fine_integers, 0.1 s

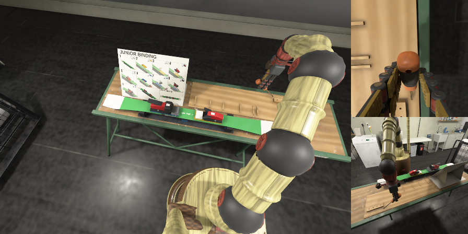R 734 -253 117, 0 0 -100, 100 -7 0, 32. Base. Camera 44 197 868, 45 6 -89, 14 -99 0
73397,-25342,11665,-22941,-21434,56,3153,0,0,0

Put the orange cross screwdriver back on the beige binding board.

73436,-23554,8669,-22914,-21425,-7,2816,-16,23,1
